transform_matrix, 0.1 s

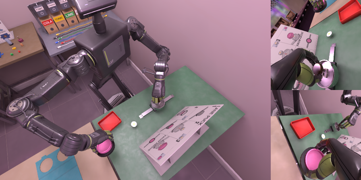R 365 -426 139, 25 -17 -95, -15 97 -21, 73, tips 15 4 125, 21 90 125, 4 94 125, -13 90 121, -27 89 109. L 433 -10 98, 20 0 -98, -36 93 -7, 30, tips 15 -24 124, 24 -69 126, 6 -69 125, -9 -41 58, -21 -40 52. Base. Camera 627 -401 870, -38 39 -83, 78 63 -6
right matrix: -0.956 -0.154 0.248 0.365 -0.200 0.965 -0.169 -0.426 -0.213 -0.211 -0.954 0.139; gripper: 0.073; thumb: 0.015 0.004 0.125; index: 0.021 0.090 0.125; middle: 0.004 0.094 0.125; ring: -0.013 0.090 0.121; little: -0.027 0.089 0.109
left matrix: -0.911 -0.362 0.195 0.433 -0.368 0.930 0.004 -0.010 -0.183 -0.068 -0.981 0.098; gripper: 0.030; thumb: 0.015 -0.024 0.124; index: 0.024 -0.069 0.126; middle: 0.006 -0.069 0.125; ring: -0.009 -0.041 0.058; little: -0.021 -0.040 0.052
base: 0.000 0.000 0.000

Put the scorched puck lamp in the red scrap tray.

right matrix: -0.956 -0.154 0.248 0.365 -0.199 0.965 -0.169 -0.427 -0.213 -0.211 -0.954 0.139; gripper: 0.058; thumb: 0.016 0.026 0.124; index: 0.020 0.078 0.125; middle: 0.004 0.089 0.125; ring: -0.013 0.086 0.122; little: -0.027 0.089 0.110
left matrix: -0.943 -0.272 0.190 0.414 -0.283 0.959 -0.032 -0.043 -0.173 -0.084 -0.981 0.111; gripper: 0.015; thumb: 0.016 -0.044 0.119; index: 0.022 -0.058 0.123; middle: 0.006 -0.059 0.122; ring: -0.010 -0.042 0.057
